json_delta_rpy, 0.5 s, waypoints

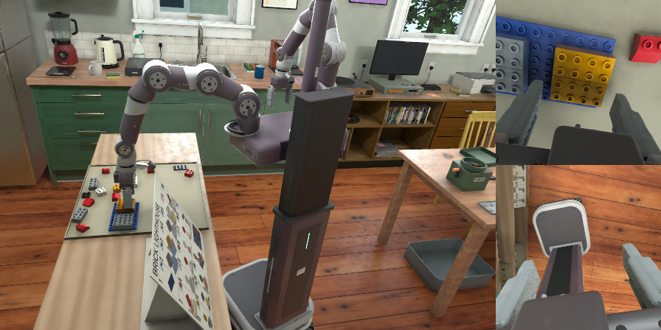R 304 -171 303, 0 0 -100, 0 -100 0, 94. L 182 594 56, 1 1 -100, 93 -37 0, 76. Base. Camera -953 863 866, 71 -50 -50, -54 -84 8

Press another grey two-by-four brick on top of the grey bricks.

{"right": {"position": {"x": -0.1, "y": -0.3, "z": -0.2}}, "left": {"position": {"x": 0.0, "y": -0.5, "z": 13.0}, "rotation": {"roll": -0.3, "pitch": 0.0, "yaw": 0.0}}}
